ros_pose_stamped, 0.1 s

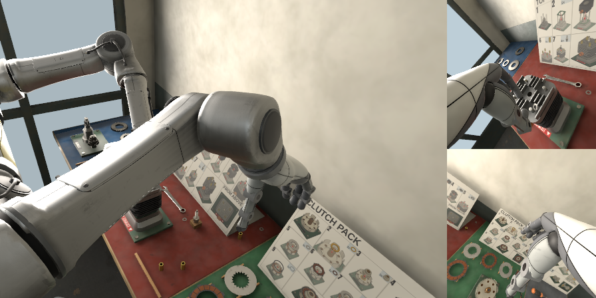R 474 -512 1373, 0 0 -100, 100 0 0, 104, tips 9 -10 133, 25 112 135, 7 113 135, -11 113 131. L 429 -24 1059, 2 2 -100, -50 -87 -3, 14, tips 16 -29 122, 18 -72 124, 7 -47 80, -11 -44 71. Base. Camera 155 -748 1757, 53 62 -58, 80 -59 11
right_pose: {position: {x: 0.4741, y: -0.5121, z: 1.3732}, orientation: {x: -0.707, y: -0.707, z: 0.000, w: 0.002}}
right_gripper: {position: 0.1037}
right_thumb: {thumb_x: 0.0088, thumb_y: -0.0100, thumb_z: 0.1331}
right_index: {index_x: 0.0249, index_y: 0.1123, index_z: 0.1349}
right_middle: {middle_x: 0.0065, middle_y: 0.1127, middle_z: 0.1353}
right_ring: {ring_x: -0.0114, ring_y: 0.1131, ring_z: 0.1313}
left_pose: {position: {x: 0.4286, y: -0.0243, z: 1.0592}, orientation: {x: -0.966, y: 0.258, z: -0.005, w: 0.014}}
left_gripper: {position: 0.0140}
left_thumb: {thumb_x: 0.0162, thumb_y: -0.0292, thumb_z: 0.1223}
left_index: {index_x: 0.0176, index_y: -0.0716, index_z: 0.1238}
left_middle: {middle_x: 0.0066, middle_y: -0.0471, middle_z: 0.0797}
left_ring: {ring_x: -0.0107, ring_y: -0.0435, ring_z: 0.0713}
base: {forward: 0.0000, left: 0.0000, turn_left: 0.000}

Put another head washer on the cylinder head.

right_pose: {position: {x: 0.4737, y: -0.5119, z: 1.3735}, orientation: {x: -0.707, y: -0.707, z: 0.000, w: 0.002}}
left_pose: {position: {x: 0.4288, y: -0.0242, z: 1.0895}, orientation: {x: -0.966, y: 0.257, z: -0.004, w: 0.014}}
left_gripper: {position: 0.0133}
left_thumb: {thumb_x: 0.0162, thumb_y: -0.0305, thumb_z: 0.1223}
left_index: {index_x: 0.0179, index_y: -0.0724, index_z: 0.1238}
left_middle: {middle_x: 0.0066, middle_y: -0.0473, middle_z: 0.0799}
left_ring: {ring_x: -0.0107, ring_y: -0.0435, ring_z: 0.0709}
